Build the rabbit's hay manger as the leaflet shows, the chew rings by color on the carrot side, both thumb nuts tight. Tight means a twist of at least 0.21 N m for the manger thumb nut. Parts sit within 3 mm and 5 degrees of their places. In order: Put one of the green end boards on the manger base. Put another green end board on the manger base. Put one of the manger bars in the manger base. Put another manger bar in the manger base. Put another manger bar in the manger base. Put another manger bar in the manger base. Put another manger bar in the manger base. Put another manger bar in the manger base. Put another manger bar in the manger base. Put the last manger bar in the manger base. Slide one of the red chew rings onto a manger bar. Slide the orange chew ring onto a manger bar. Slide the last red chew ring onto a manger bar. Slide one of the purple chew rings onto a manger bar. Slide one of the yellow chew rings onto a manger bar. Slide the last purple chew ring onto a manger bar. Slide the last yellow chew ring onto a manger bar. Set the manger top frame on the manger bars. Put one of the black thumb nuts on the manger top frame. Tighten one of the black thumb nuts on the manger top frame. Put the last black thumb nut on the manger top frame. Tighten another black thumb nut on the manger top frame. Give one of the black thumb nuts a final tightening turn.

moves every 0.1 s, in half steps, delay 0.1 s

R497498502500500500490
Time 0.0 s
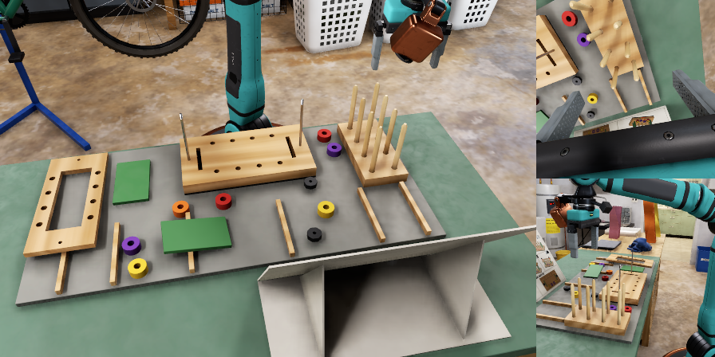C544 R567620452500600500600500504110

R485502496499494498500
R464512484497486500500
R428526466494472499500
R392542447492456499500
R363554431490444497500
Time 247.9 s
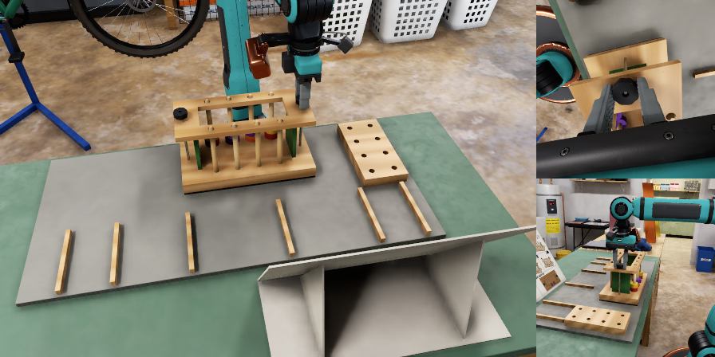C544 R516647460500600500518500402029

hold
hold
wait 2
R500474503
R496450505500494500500
R483430515500476500500
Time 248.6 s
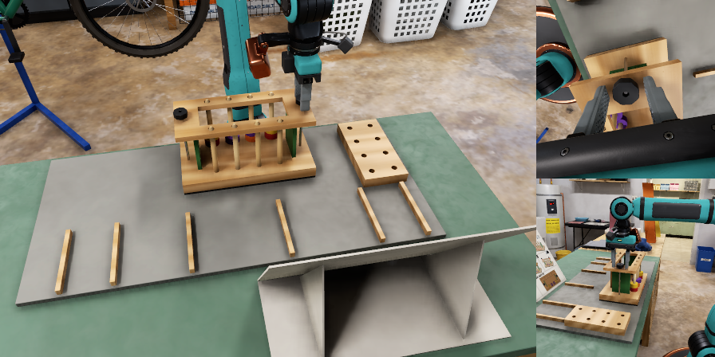C544 R516646461500600500517500401044

R467430526500454500500
R446444542500426500500
R431464555500402500500
R422480562500386500500
R416490564500378500500
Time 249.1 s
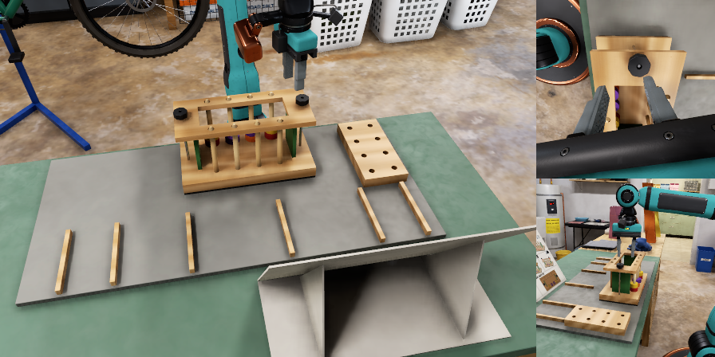C544 R510635465500600500547500412044

R415496557498374501500
R417498548498372501500
R419498539498372501500
R421498531498372501500
R421498518500372500500
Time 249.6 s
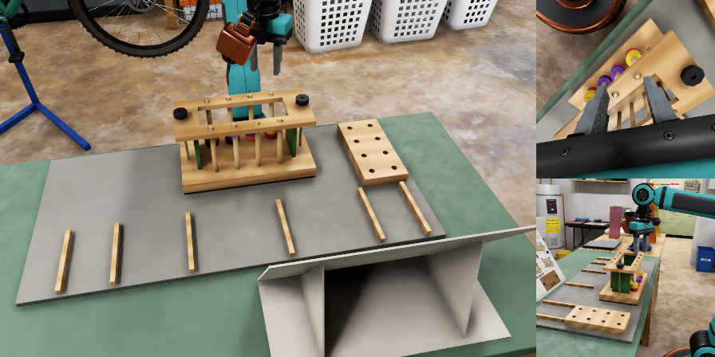C544 R494634475500600500596499473044

R423498509500372500500
R424498498500372503500
R426498494498374501500
R426498490498374501500
R426500490500374500500
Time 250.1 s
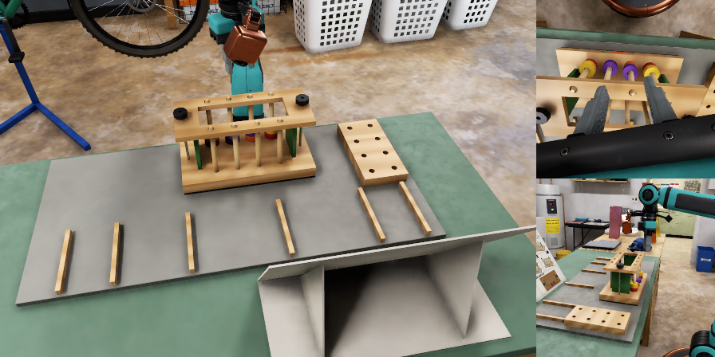C544 R480634477501600500585500553044

R426500487501372502500
R428500483500372503500
R430502475500372503500
R430506465500372500500
R433512449501372502500
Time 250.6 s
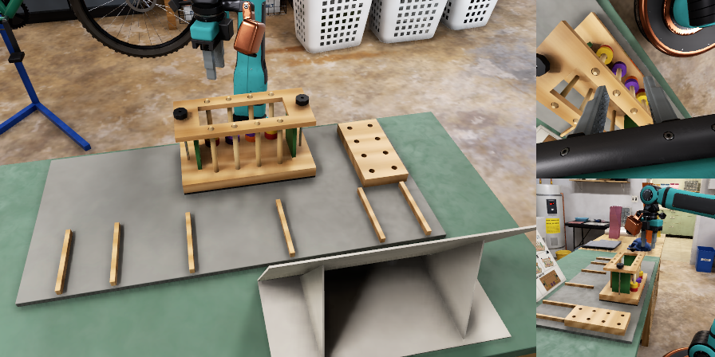C544 R466634474500600500518500598044

R436516433501372502500
R441522412501374502500
R446528398500378500500
R454534400500394500500
R464538413498412501500
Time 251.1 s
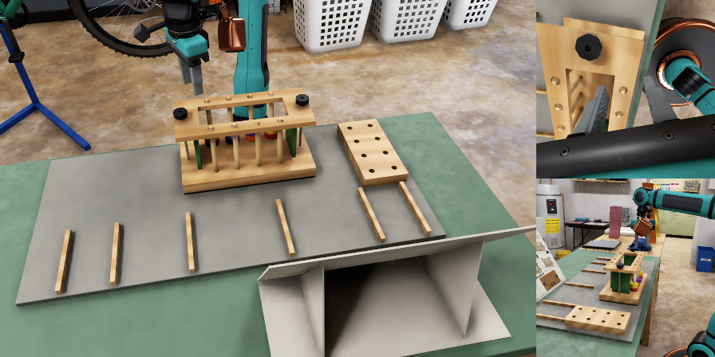C544 R455638461500600501440500580044

R475538442498442501500
R486538468498466501500
R493530488
hold
hold
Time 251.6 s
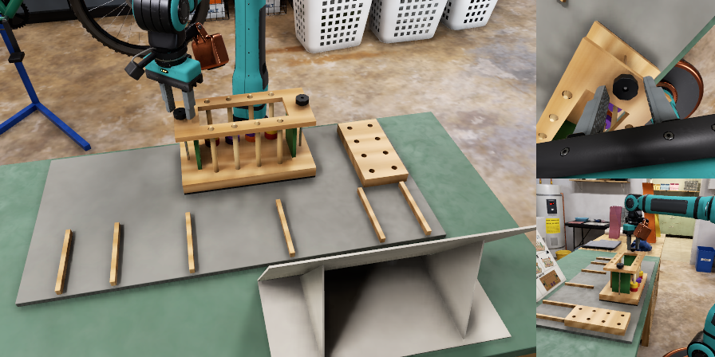C544 R450645449500600500413500550044

hold
hold
hold
R501498502500500500492
hold
hold
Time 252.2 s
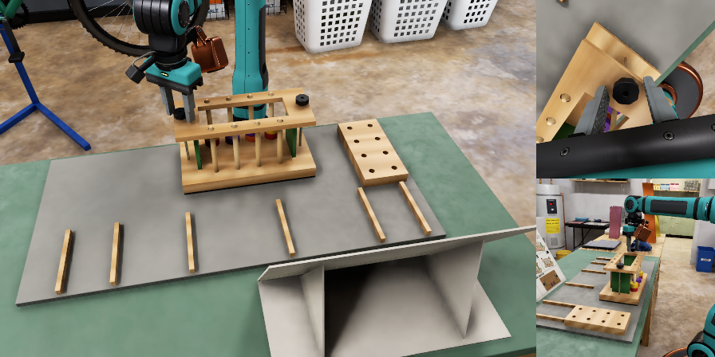C544 R450646449500600500413500549036

hold
R500498503500500500464
hold
hold
hold
R501498502500524500500
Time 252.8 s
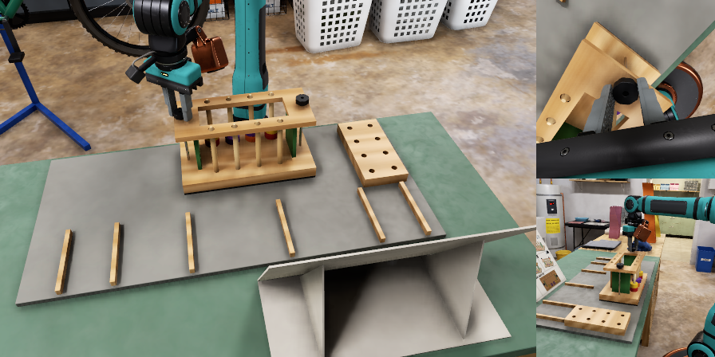C544 R450646448500600500413500549029

R501498502500568500500
R501498502500610500500
R501498502500640500500
R501498502500650500500
R501498502500656500500
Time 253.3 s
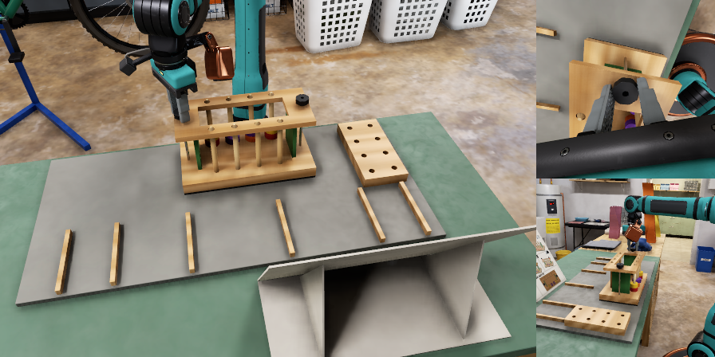C544 R450646448500600500450500587029

R501498502500656500500
R501498502500658500500
R501498502500658500500
R501498502500658500500
R501498502500658500500
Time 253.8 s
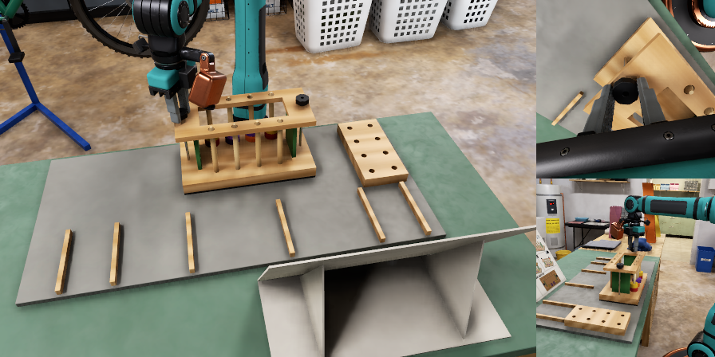C544 R450646448500600500539500592029

R501498502500658500500
R501498502500658500500
R501498502500658500500
R501498502500658500500
R501498502500658500500
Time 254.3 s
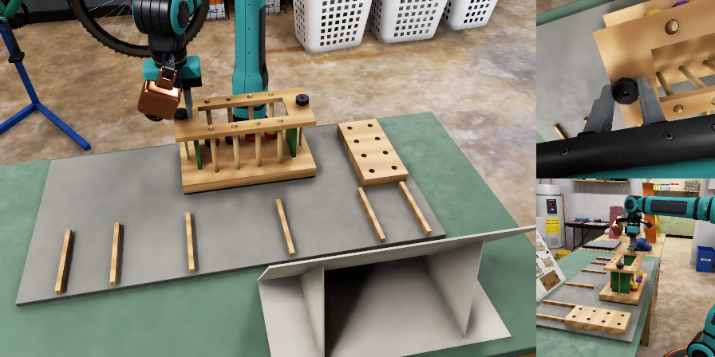C544 R450646448500600500600500504029

R501498502500658500500
R501498502500658500500
R501498502500658500500
R501498502500658500500
R501498502500632500500
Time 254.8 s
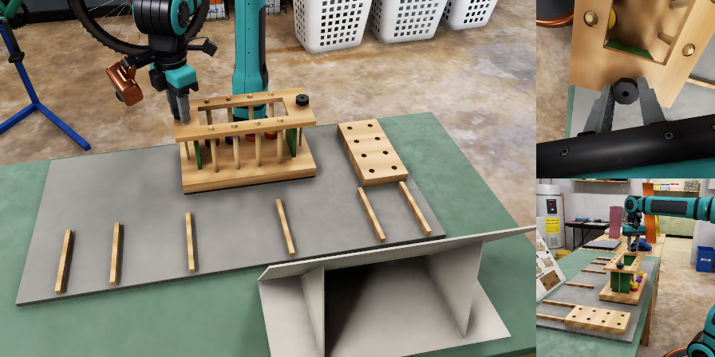C544 R450646448500600500556500417029

R501498502500590500500
hold
hold
hold
hold
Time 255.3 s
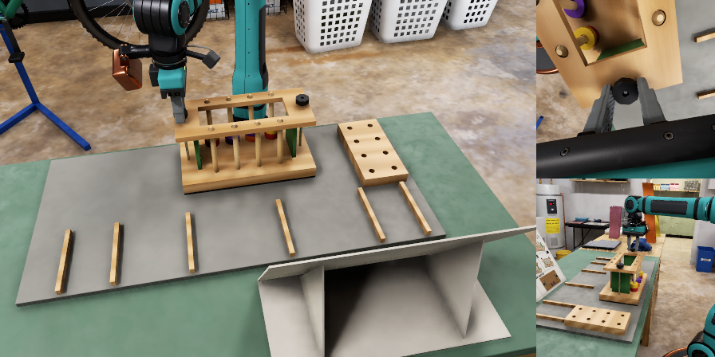C544 R450646448500600500510500401029

hold
R501498502500546500500
R501498502500590500500
R501498502500630500500
R501498502500646500500
R501498502500626500500
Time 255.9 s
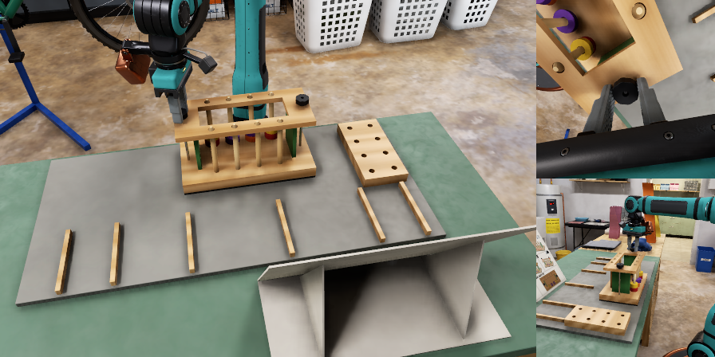C544 R450646448500600500486500401029

R501498502500584500500
hold
hold
hold
hold
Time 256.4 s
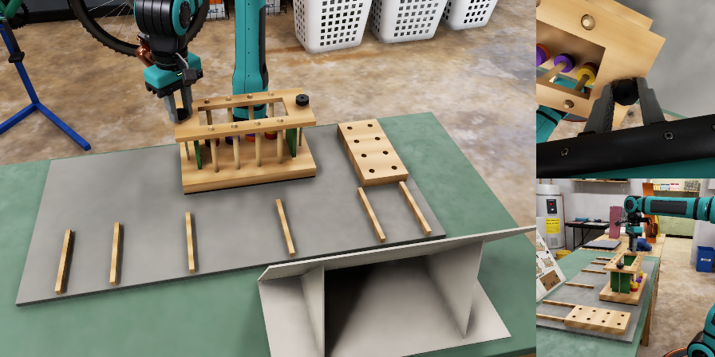C544 R450646448500600500430500428028

R501498504500510500500
R501498504500536500500
R501498504500568500500
R501498504500596500500
R501498504500604500500
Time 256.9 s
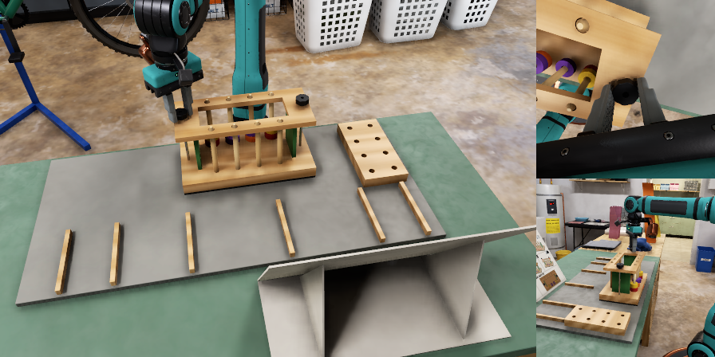C544 R450646448500600500421500438029

R501498504500582500500
hold
R501498502
hold
hold
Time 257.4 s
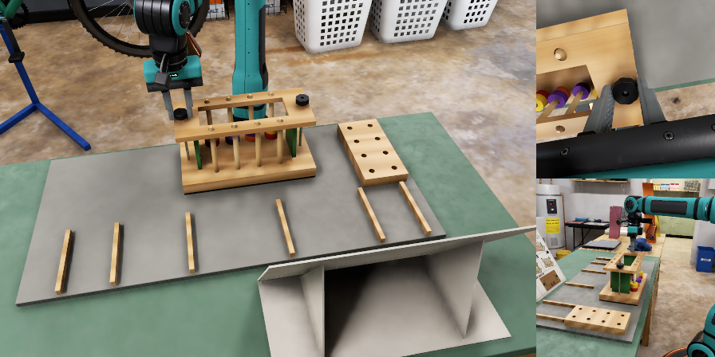C544 R450646449499600500402499479029

hold
R501498502500504500515
hold
hold
hold
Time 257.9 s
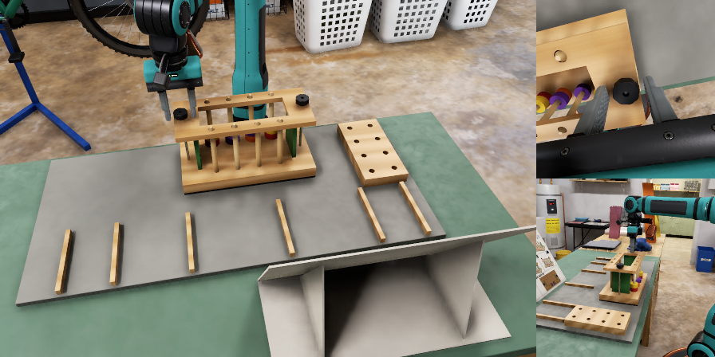C544 R450646448499600500402499482044

hold
hold
R500472503
R500442503
R500400503
R501372502499498498516
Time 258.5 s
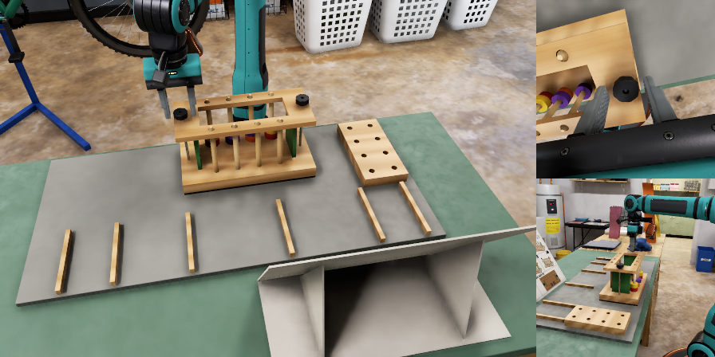C544 R450644448499600500402500482044

R501374502
R501392502
R501430502500500500500
hold
hold
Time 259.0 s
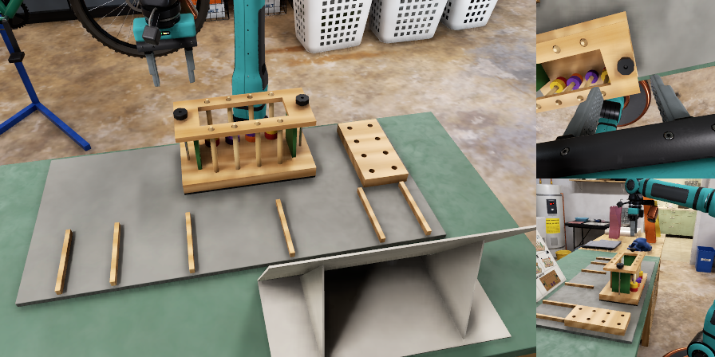C544 R450623448500600500402500482060

hold
R500496503
hold
hold
hold
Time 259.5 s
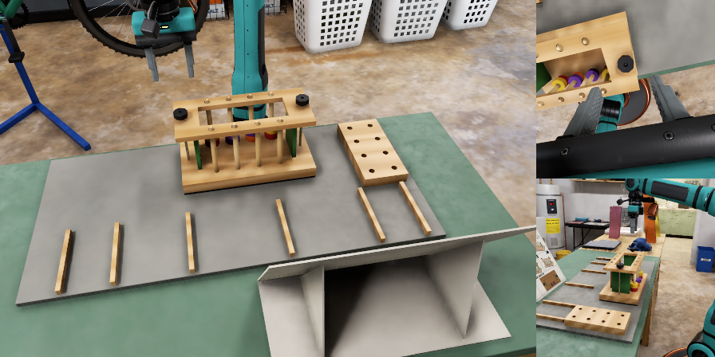C544 R450621448500600500402500482060

hold
hold
hold
hold
hold
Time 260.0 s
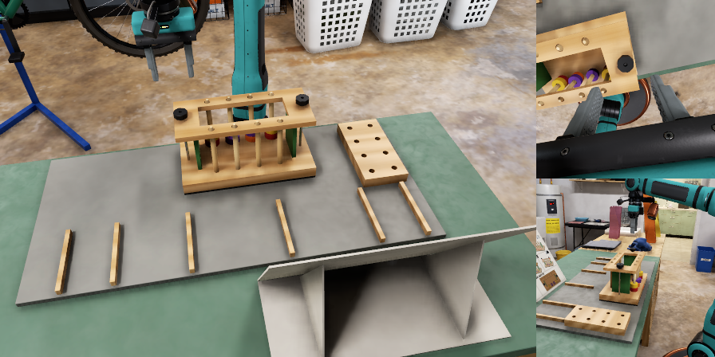C544 R450621448500600500402500482060

done
